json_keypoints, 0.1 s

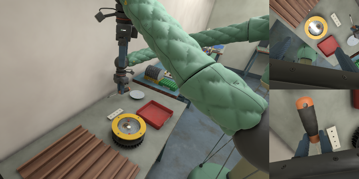R 913 -270 111, -3 10 -99, -69 72 10, 25. L 882 35 472, 0 0 -100, 0 -100 0, 110. Base. Camera 841 551 658, -2 -85 -53, -100 -3 9
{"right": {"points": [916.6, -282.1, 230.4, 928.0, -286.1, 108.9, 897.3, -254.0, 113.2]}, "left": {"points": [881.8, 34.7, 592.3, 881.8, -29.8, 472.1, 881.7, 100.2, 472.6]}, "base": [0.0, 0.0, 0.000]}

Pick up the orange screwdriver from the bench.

{"right": {"points": [908.4, -278.3, 243.1, 913.2, -268.6, 122.0, 890.3, -238.3, 129.8]}, "left": {"points": [882.3, 34.9, 592.0, 882.3, -29.8, 471.8, 882.2, 100.2, 472.2]}}
